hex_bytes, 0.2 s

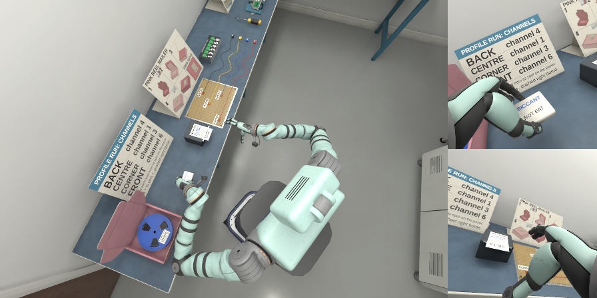R 44 1025 466, -57 82 -8, -64 -38 66, 81, tips 13 -29 91, 18 107 92, 4 108 94. L -191 1026 217, 6 91 41, 96 6 -28, 31, tips 15 -9 105, 13 -66 105, 5 -38 52. Base. Camera 1175, 0 94 34, 100 0 0

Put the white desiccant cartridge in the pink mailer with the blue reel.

80A7FE8008008008000008008008008008008008008008007F77FE7FD800800800CEA8008008008008008008008008007E8ACC985
